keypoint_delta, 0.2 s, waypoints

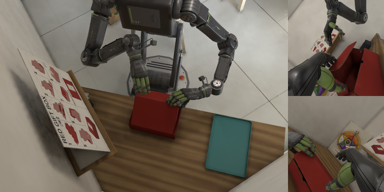R -109 1227 600, 9 90 -44, 22 -45 -87, 88, tips 15 -5 125, 21 98 125, 4 98 125, -12 99 121, -28 98 105. L 35 1334 539, -69 52 -50, 65 75 -11, 79, tips 16 -2 125, 22 -97 125, 4 -95 125, -12 -89 122, -28 -91 108. Base. Camera 2315, -9 91 40, 100 9 0

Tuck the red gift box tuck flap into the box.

R520500501505497491495497499t500500500m500500500r500500500l500500501 L500501499491488502512513497t501496500i499506501m500503500r500500500l500500500 B500500500
